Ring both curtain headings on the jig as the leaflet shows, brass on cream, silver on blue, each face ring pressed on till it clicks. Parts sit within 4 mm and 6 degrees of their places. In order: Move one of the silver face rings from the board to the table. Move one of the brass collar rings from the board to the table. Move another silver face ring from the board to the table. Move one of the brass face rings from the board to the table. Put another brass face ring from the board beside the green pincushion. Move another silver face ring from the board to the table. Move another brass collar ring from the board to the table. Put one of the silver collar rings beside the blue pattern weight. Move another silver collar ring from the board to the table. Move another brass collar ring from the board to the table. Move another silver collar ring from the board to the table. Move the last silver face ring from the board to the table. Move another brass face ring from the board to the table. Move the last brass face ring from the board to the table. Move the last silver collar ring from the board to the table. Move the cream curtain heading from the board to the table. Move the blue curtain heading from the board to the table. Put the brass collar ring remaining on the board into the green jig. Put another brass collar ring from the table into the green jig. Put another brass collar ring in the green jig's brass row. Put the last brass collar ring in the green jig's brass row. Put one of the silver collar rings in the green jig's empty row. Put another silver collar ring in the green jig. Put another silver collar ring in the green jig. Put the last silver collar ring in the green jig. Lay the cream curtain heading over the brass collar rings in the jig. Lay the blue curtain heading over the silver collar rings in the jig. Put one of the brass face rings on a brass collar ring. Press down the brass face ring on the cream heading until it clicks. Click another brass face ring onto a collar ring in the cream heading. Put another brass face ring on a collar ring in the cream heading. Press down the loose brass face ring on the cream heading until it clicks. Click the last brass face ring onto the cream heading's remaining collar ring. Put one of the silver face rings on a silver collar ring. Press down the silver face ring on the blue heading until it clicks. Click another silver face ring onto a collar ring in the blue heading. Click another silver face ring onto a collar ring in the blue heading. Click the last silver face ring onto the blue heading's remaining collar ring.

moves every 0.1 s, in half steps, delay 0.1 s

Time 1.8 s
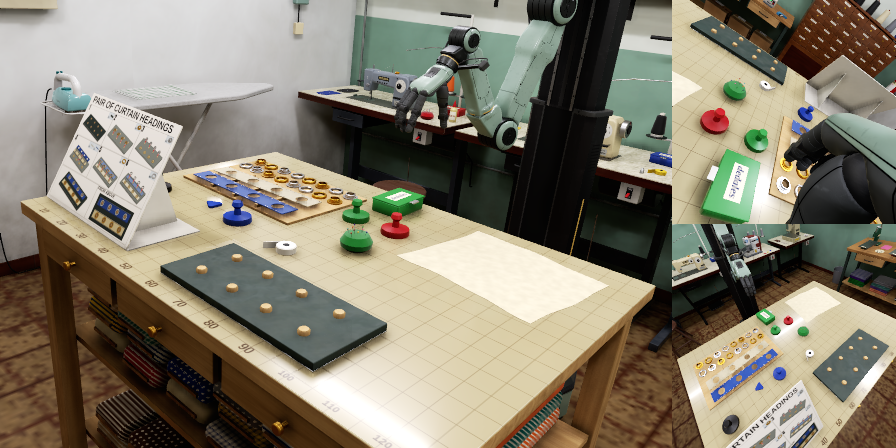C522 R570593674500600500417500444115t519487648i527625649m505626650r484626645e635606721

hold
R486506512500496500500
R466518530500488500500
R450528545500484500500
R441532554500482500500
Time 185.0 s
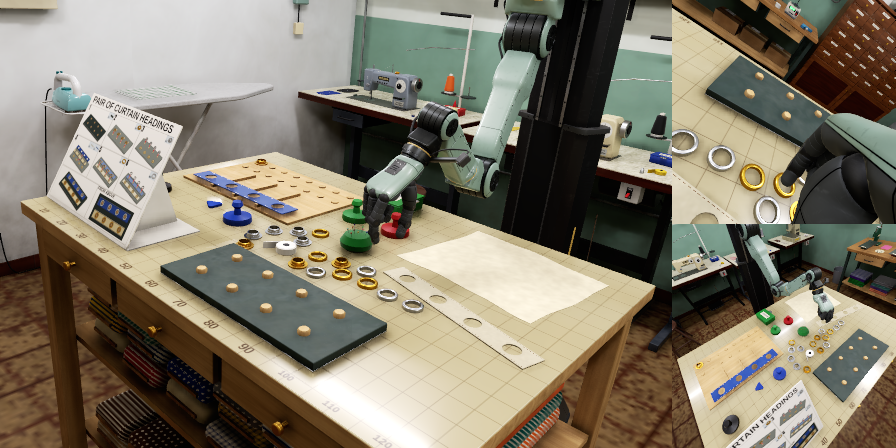C522 R533626556500600500419500441030t519522649i519591650m508552589r486548580e599616634

R432500579500496500500
R431500578500496500500
R430500580500496500500
R432500579
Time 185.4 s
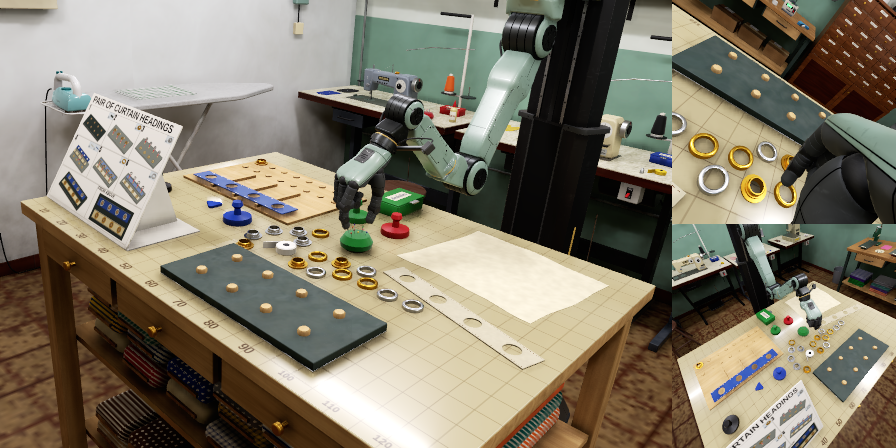C522 R516626576500600500421500439030t519522649i519591650m508552589r486548580e592617643

R432500579502498501500
R431498578502496501500
R430498580500496500500
R431500581500496500500
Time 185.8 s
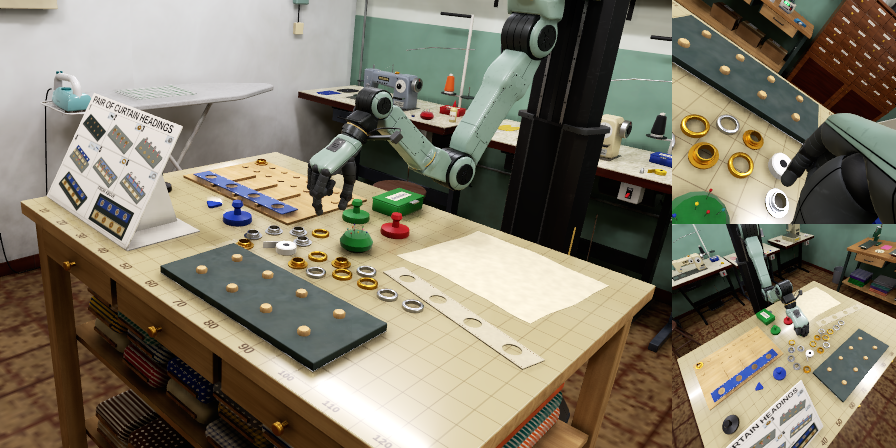C522 R502626591500600500423500437030t519522649i519591650m508552589r486548580e585616650

R432500579
R431498578500498500500
R431498578500496500500
R431498578502496501500
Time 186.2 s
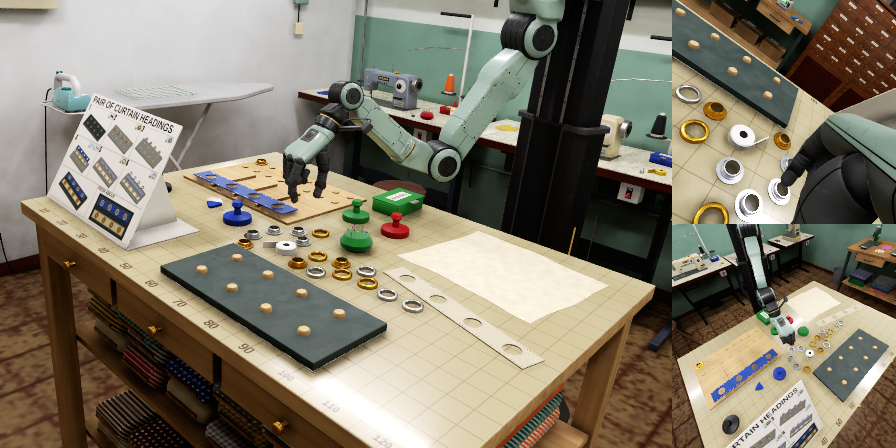C522 R487626609500600500425500434030t519522649i519591650m508552589r486548580e576613657

R432500579502496501500
R432500579500496500500
R432498579
R432498579502498501500
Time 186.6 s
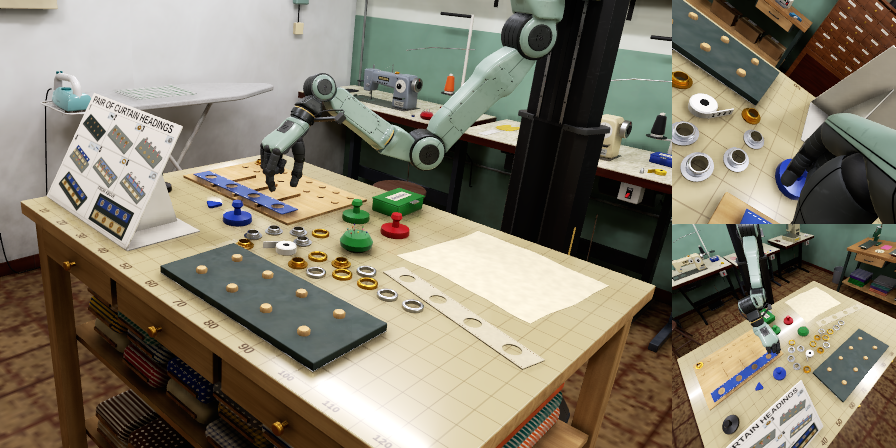C522 R469626630501600500427501432030t519522649i519591650m508552589r486548580e566607665

R431500578500496503500
R431500578499496502500
R432504579500496500500
R432510579502496501500
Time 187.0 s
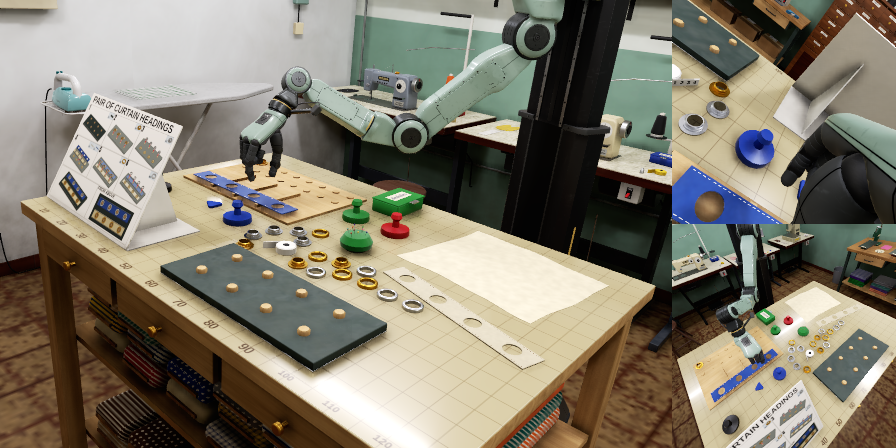C522 R454627647501600500429501429030t519522649i519591650m508552589r486548580e555597673

R438516571500498503500
R450518558500498503500
R469514536
R487506515
